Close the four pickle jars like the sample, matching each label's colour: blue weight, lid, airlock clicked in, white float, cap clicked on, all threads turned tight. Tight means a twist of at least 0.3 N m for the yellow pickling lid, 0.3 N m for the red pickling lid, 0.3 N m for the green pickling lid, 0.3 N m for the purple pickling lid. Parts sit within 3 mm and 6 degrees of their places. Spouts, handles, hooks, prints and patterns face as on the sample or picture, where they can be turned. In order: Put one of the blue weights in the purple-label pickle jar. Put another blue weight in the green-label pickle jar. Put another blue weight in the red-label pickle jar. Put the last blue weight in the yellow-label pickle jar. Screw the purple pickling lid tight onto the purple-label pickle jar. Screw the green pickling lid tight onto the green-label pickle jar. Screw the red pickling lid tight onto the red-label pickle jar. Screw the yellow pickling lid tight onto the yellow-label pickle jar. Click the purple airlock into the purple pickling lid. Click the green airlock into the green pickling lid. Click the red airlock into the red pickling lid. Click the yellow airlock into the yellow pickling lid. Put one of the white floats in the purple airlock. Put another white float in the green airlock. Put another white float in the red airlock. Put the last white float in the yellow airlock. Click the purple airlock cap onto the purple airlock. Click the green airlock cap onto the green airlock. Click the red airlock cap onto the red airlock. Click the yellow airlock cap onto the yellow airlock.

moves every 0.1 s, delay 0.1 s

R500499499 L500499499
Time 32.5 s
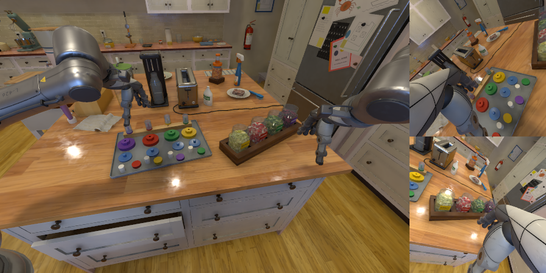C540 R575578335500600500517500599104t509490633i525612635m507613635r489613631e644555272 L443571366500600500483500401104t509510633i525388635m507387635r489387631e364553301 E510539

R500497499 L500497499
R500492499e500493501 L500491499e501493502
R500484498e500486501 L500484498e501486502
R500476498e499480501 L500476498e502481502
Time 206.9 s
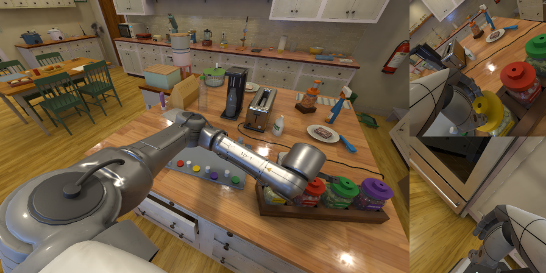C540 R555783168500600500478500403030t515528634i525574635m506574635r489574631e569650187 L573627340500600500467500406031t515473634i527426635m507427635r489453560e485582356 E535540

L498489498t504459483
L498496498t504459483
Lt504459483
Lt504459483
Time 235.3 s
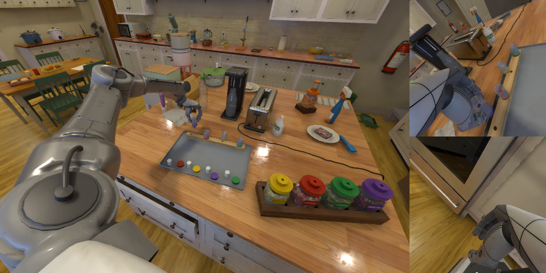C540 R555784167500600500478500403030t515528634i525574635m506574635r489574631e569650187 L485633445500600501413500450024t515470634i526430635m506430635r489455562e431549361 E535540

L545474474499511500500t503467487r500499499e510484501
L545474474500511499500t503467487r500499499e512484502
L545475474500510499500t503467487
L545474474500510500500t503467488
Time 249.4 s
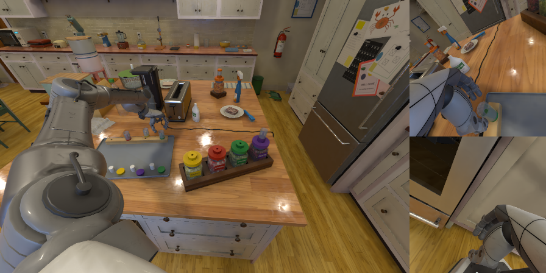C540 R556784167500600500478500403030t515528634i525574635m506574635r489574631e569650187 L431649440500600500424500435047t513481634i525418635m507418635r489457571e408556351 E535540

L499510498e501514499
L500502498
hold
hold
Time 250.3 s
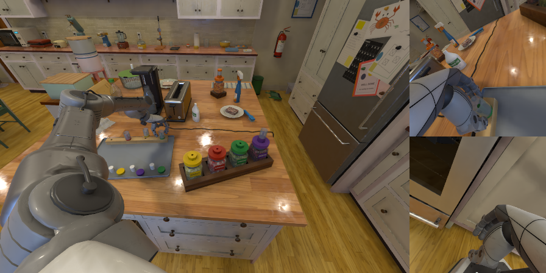C540 R556784167500600500478500403030t515528634i525574635m506574635r489574631e569650187 L431656440500600500424500435040t514477634i525422635m507421635r489457571e408562351 E535540

Lt500497500m500504500
Lt501497500i500504500m500504500
Lt501497500i500504500m500504500
Lt501496500i500505500m500504500
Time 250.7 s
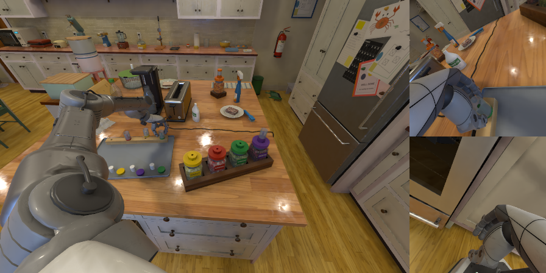C540 R556784167500600500478500403030t515528634i525574635m506574635r489574631e569650187 L431656440500600500424500435031t515474634i525427635m507426635r489457571e408562351 E535540

Lt500501500i501500500m500504500
Li500499500m500504501
Lt501493499i499504499m500502500
Lt502479495i498511497m499507497r500499497
Lt502478494i499511497m499507496r500500497
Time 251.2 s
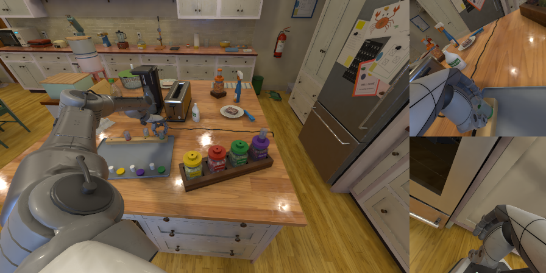C540 R556784167500600500478500403030t515528634i525574635m506574635r489574631e569650187 L431656440500600500424500435028t515473634i525429635m507430636r489457571e408562351 E535540

L500497498t502477493i499512496m500509495r500500497
L500487498t502476493i498513496m500510496r500500497
L501475498t502476493r500500497
L504460497500503500500t502476492i498513496r500500497
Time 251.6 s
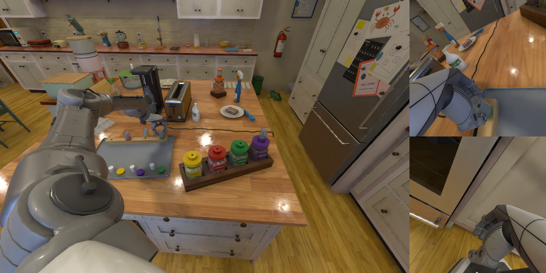C540 R556784167500600500478500403030t515528634i525574635m506574635r489574631e569650187 L431653440500600500424500435025t515471634i526430635m507430635r489456567e407561350 E535540

L510451494500507500500t502475492i498514496m500511496r500499497
L527451487500512500500t502473491i498515496m500512495r500499497e494470495
L544458479500516500500t503470489i497517495m499514494r500499497e497472496
L555466473500519500500t503467488i497518494m499515494r500499497
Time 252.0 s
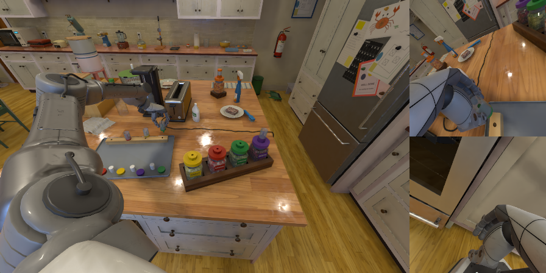C540 R556783167500600500478500403030t515528634i525574635m506574635r489574631e570650187 L439635437500600500417500444025t515471634i526430636m507430635r489455563e403550348 E535540

L559471472500519500500t503467487m499515493
L561474471499519500500t503468487r500499499
L561474471499519500500t503468487r500499499e511491506
L560474471499519499500t503468488e514492508
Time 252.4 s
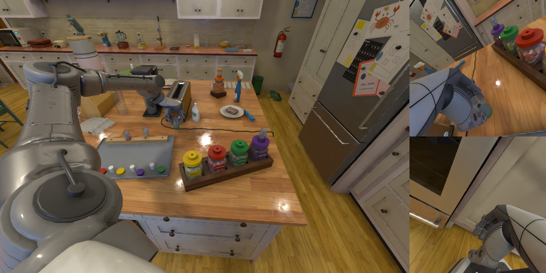C540 R555783167500600500478500402030t515528634i525574635m506574635r489574631e570650187 L462624427499600501405500468024t515470633i526430636m506430635r489454561e403542347 E535540

L560474472500519499500t503468488e517494510
L561474471500519500500t503468488e520497512
L560475471499519500500t503468488e524498513
L561476471499519500500t503468488e529498515
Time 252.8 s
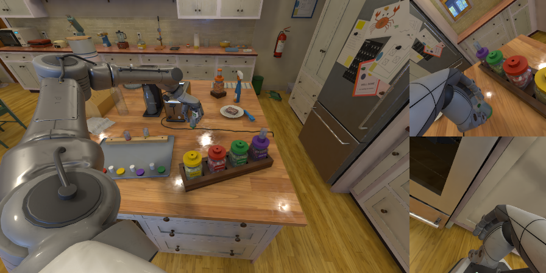C540 R555784167500600500478500403030t515528634i525574635m506574635r489574631e569650187 L487614416499600501400499494024t515471634i526430636m506430635r489454560e409539351 E535540

L561478472500519499500t502468488e533498516
L562482471500518499500t502468488
L562486470500518500500t502468488
L563490470500519500500t502468488
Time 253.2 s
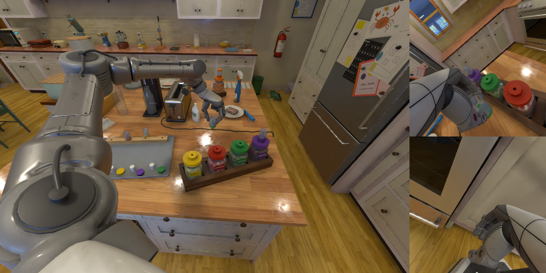C540 R555784167500600500478500403030t515528634i525574635m506574635r489574631e569650187 L512607405500600501402500521024t515471634i526430636m506430635r489454560e421538357 E535540

L562492470499519500500t502468488e550507515
L556496473499516499500t502468488i497519493e548505512
L547500477500513499500t502468488
L530508484500508500500t502468488
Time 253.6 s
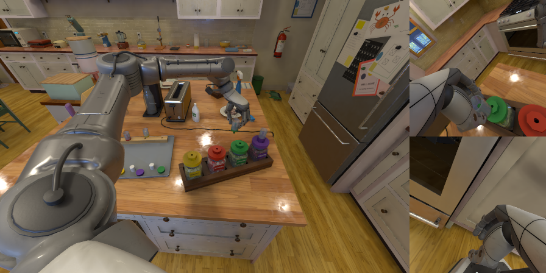C540 R555784167500600500478500403030t515528634i525574635m506574635r489574631e568650187 L535605394500600500410500544024t515471634i526430635m506430634r489454560e439541362 E535540

L515512491t502468488
L503510497t502468488
L499504499t502468488m500514494
Lt502468488
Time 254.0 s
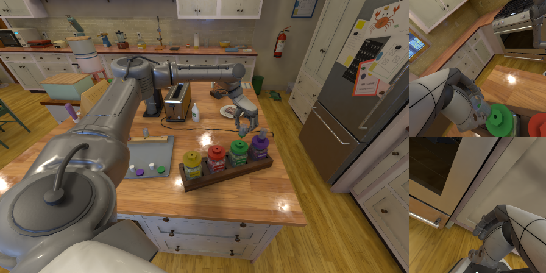C540 R555784167500600500478500403030t515528634i525574635m506574635r489574631e568650187 L542609391499600500413500549024t515471634i526430635m506430634r489454560e447544364 E535540

Lt502468488
Lt502468488
Lt502468488
Lt502468488
Lt502468488
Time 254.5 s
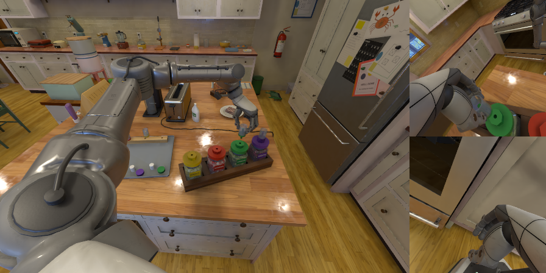C540 R555784167500600500478500403030t515528634i525574635m506574635r489574631e568650188 L542609391500600500413500548024t515471634i526430635m507430635r489454560e447544364 E535540

Lt502468488
Lt502468488
Lt502468488
Lt502468488
L499503499t502468488
L499510500498500501500t502468488
L500514500497500501500t502468488
L501512500t502468488
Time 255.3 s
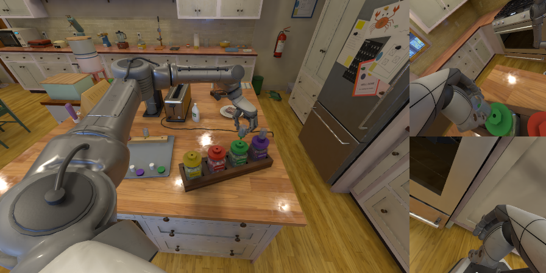C540 R555784167500600500478500403030t515528634i525574635m506574635r489574631e568650188 L541611391499600499412500548024t515471634i526430635m507430635r489454560e447545364 E535540

L500509499t502468488
L499507498t502468488
L499506498t502468488
L500506498t502468488
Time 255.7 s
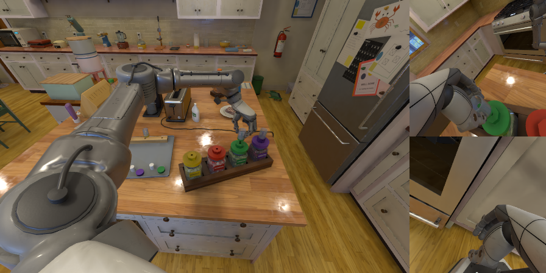C540 R555784167500600500478500403030t515528634i525574635m506574635r489574631e568650187 L541615391499600497413500548024t515471634i526430635m507430635r489454560e448548364 E535540

L500505499t502468488
L500503499t502468488
Lt502468488
Lt502468488
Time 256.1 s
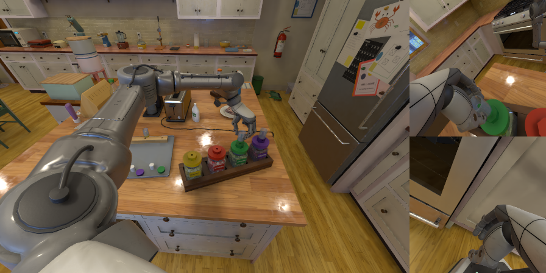C540 R555784167500600500478500403030t515528634i525574635m506574635r489574631e568650187 L542618391499600497412500548024t515471634i526430635m507430635r489454560e449549364 E535540

Lt502468488
L500502498t502463485i496521492m499517493
L500509499t503462484m499517492e505503500
L500514499t503462484i496522492
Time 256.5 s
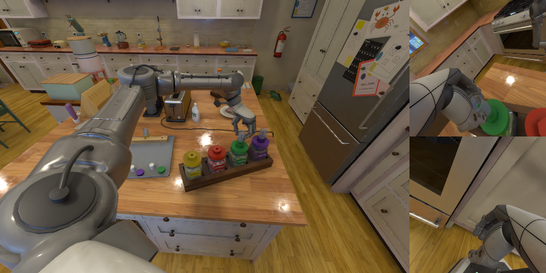C540 R555784167500600500478500403030t515528634i525574635m506574635r489574631e568650188 L542618391499600497412500548024t515471634i526430635m507430635r489454560e449550364 E535540

L500513499t503462484
L500511499t503462484
L499513499t503462484
L499518499t503462484
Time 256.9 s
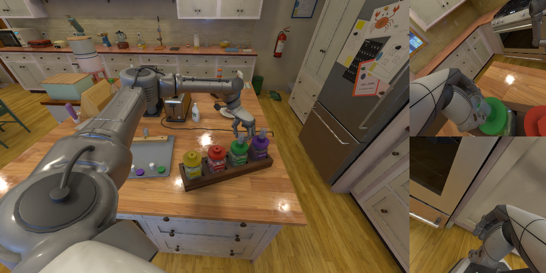C540 R555784168500600500478500402030t515528634i525574635m506574635r489574631e569650188 L542622392499600497413501548024t515471634i525430635m507431634r489454560e450551365 E535540

L499522500t505461483i497521492
L499521500t505460483
Lt505460483
L498515500t505460483
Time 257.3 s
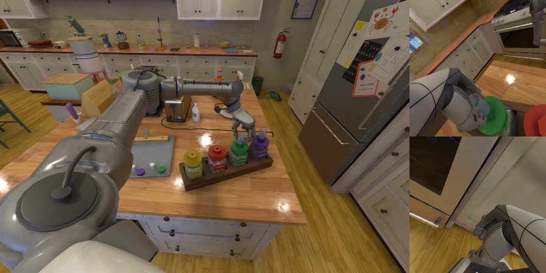C540 R556784169500600501478501403030t515528634i525574635m506574635r489574631e569650189 L543624392500600497412501548024t515472634i525431635m507432633r489454560e451553366 E535540

Lt505459483
Lt505459483
L498510500499501502500t502478494i499510497m500508498
L498501500499502502500t500499500i500500501m500501500
L499496500500502501500t500501500i500499500m500499500
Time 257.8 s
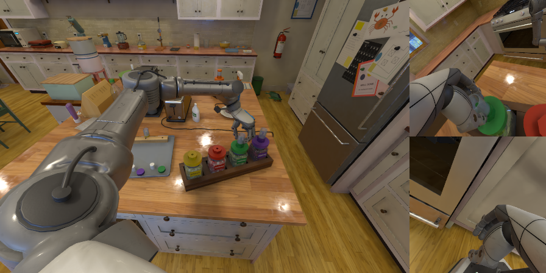C540 R555784168500600501478501403030t515528634i525574635m506574635r489574631e569650188 L542624392499600497413501549025t515472634i526431635m507432633r489454560e451553366 E535540

hold
L498497499t500500499i499500499
Lt500501500i499500500m500499500
Lt499505500i499496500m500495500r500500501
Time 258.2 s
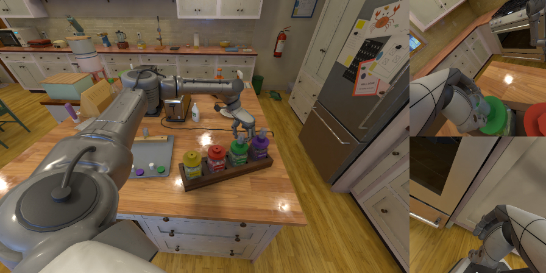C540 R555783167500600500478500402030t515528634i525574635m506574635r489574631e569650187 L542623391499600497414500550029t515474634i526428635m507430633r489454560e450552365 E535540

Lt499507500i500491500m500489501r500502505
L499494499t499506500i500488499m500487501r500503507
L499485499i500493500m500492502r500503507e501490500
L499473499500498500500t500501500i500498500m500498501r500501506
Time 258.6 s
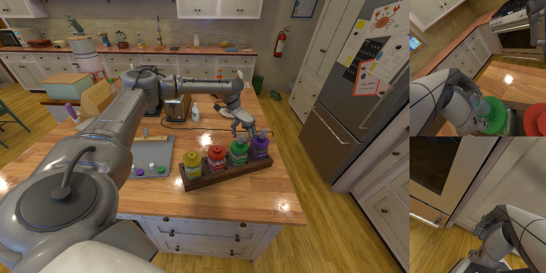C540 R555783167500600500478500402030t515528634i525574635m506574635r489574631e569650187 L541622391499600497414500550047t513481634i525418635m507418634r489456566e450552364 E535540

L498464499500495500500r500500504
L491462504500489500500t500499500
L478466513501481500500r500500501
L467477520501476500500r500500501e464479492
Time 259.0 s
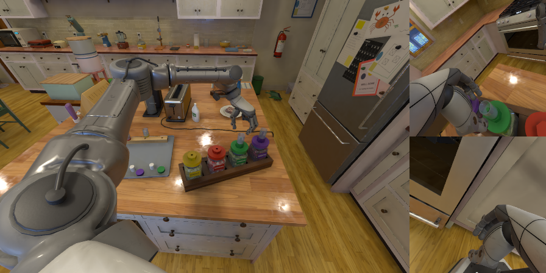C540 R555784167500600500478500403030t515528634i525574635m506574635r489574631e568650187 L539609393499600497409500541047t513481634i525418635m507418635r489457570e445545364 E535540

L460489525501473500500e462482490
L459497527501473499500e464487489
L458500527501473500500e466490488
L459500527502474500500e470490488
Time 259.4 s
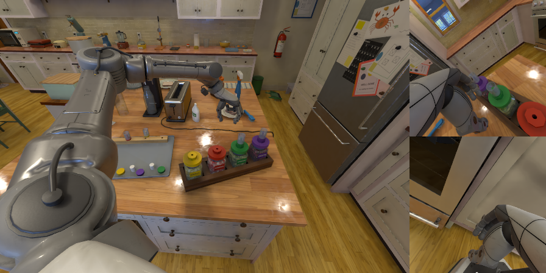C540 R555784167500600500478500403030t515528634i525574635m506574635r489574631e569650187 L524605404500600499400500504047t514480634i525418635m507418635r489457571e430537360 E535540

L459499526502474500500
L468498520502479500500
L483498509501489500500
hold
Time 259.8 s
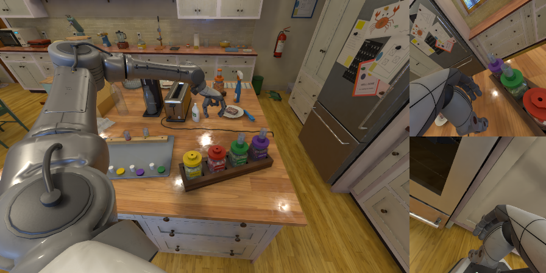C540 R555784167500600500478500402030t515528634i525574635m506574635r489574631e569650187 L509605414500600500404500471047t514480634i525418635m507418635r489457571e419533355 E535540

hold
hold
hold
hold
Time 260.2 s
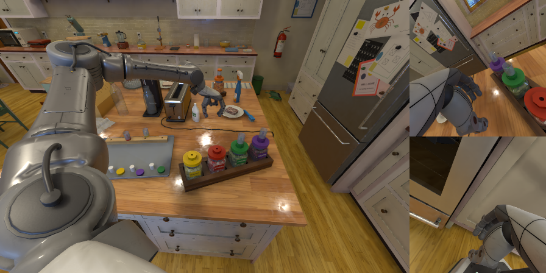C540 R555784167500600500478500403030t515528634i525574635m506574635r489574631e569650187 L508605414500600500404500471047t514480634i525418635m507418635r489457571e418533354 E535540

hold
hold
hold
B501500504
B502501517
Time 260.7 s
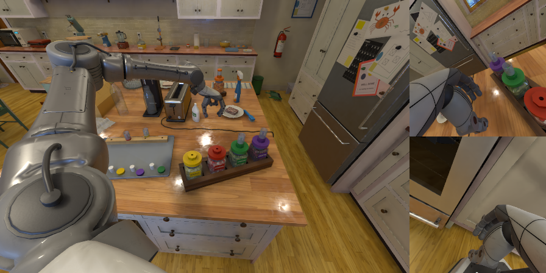C540 R555784167500600500478500403030t515528634i525574635m506574635r489574631e569650187 L508605414500600500404500471047t514480634i525418635m507418635r489457571e418533354 E535540

B504502536
B505503552
B506503563
B507504566
